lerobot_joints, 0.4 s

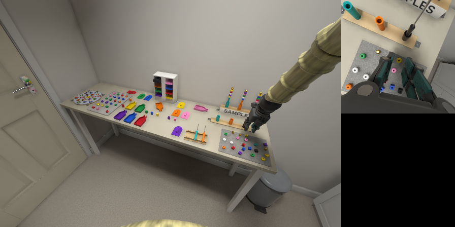R joints 139 9 -9 106 3 -15 -9, 779 -378 895, 29 -4 -96, -13 -99 0, 30. Torso joints 594. Camera 135 11 1455, 78 11 -62, 14 -99 0
{"j1.pos": 138.9, "j2.pos": 9.2, "j3.pos": -9.2, "j4.pos": 106.0, "j5.pos": 3.3, "j6.pos": -15.5, "j7.pos": -8.8, "grip.pos": 27, "t1.pos": 593.6}

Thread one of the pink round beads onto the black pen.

{"j1.pos": 134.6, "j2.pos": 7.4, "j3.pos": -10.1, "j4.pos": 100.8, "j5.pos": 3.8, "j6.pos": -31.5, "j7.pos": -6.7, "grip.pos": 27, "t1.pos": 593.6}
